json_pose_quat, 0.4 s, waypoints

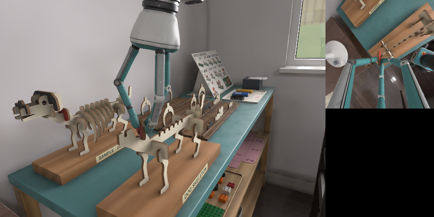R 534 66 192, 22 -4 -98, -97 13 -22, 9, tips 0 -11 199, 3 5 199, -9 13 200. Base. Camera 471 459 342, 6 -95 -29, -100 -4 -5
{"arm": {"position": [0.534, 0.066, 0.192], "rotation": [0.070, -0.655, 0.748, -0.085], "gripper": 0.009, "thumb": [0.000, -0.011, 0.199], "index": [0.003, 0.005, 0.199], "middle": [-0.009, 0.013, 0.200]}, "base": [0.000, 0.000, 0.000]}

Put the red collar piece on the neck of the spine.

{"arm": {"position": [0.536, 0.065, 0.193], "rotation": [0.028, -0.725, 0.682, -0.090], "gripper": 0.003, "thumb": [0.000, 0.002, 0.195], "index": [0.003, -0.009, 0.194], "middle": [-0.007, -0.012, 0.195]}}
